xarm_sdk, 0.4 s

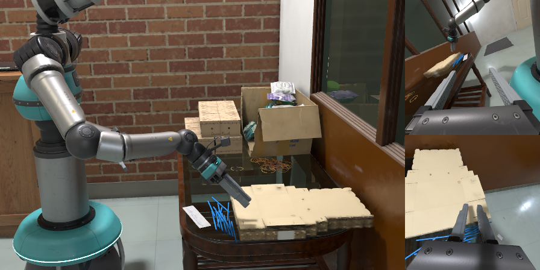R 569 -331 588, 68 -25 -68, -31 -95 4, 21. L 238 117 546, 32 -94 -7, -88 -27 -38, 80. Camera 394 -1491 1144, 5 95 -30, 100 -6 -2
right.set_servo_cartesian([569.0, -330.6, 587.8, 177.0, -46.7, -16.0])
right.set_gripper_position(222)
left.set_servo_cartesian([238.2, 117.3, 546.4, -100.5, -67.5, -151.4])
left.set_gripper_position(850)

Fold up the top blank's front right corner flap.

right.set_servo_cartesian([573.1, -351.7, 566.9, 177.1, -46.7, -15.8])
right.set_gripper_position(790)
left.set_servo_cartesian([238.2, 117.2, 546.2, -100.5, -67.5, -151.4])
